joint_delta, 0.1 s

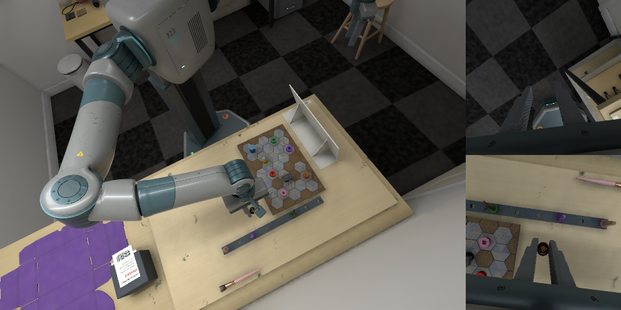R joints 104 47 -120 108 -100 68 -91, 627 -308 940, 19 -10 -98, -43 -90 0, 20. L joints 110 76 -118 102 93 -80 65, 519 537 977, 1 -1 -100, 64 -77 1, 42. Torso joints 742. Base. Camera 720 -365 1700, -34 22 -91, 77 63 -14

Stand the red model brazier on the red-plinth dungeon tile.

R487423523533494520610480 L500501500501500500500500 B500500500
